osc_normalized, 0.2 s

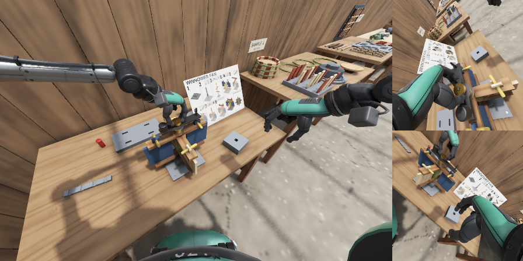R 381 -281 292, 0 1 -100, 76 64 0, 50, tips 15 14 124, 24 79 125, 6 79 125, -10 40 66, -22 39 59. L 486 45 263, 0 0 -100, -65 76 0, 27, tips 15 -26 124, 24 -68 125, 6 -68 125, -10 -42 56, -22 -41 51. Base. Head -3 41. Camera 122 -5 591, 69 -4 -73, -6 -100 1

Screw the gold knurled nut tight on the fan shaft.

[0.000, 0.000, 0.000, 0.000, 0.000, 0.000, -0.04, 0.000, 0.000, 0.000, 0.000, 0.000, 0.000, 0.000, 0.000, 0.000, 0.000, 0.000, 0.000, 0.000, 0.000, 0.000, -0.003, 0.001, -0.004, 0.002, 0.007, -0.449, 0.75, 0.000, -0.012, -0.006, 0.000, 0.007, -0.006, 0.000, 0.006, -0.006, 0.000, 0.000, 0.000, 0.000, 0.000, 0.000, 0.000, 0.000, 0.000, 0.000, 0.000]
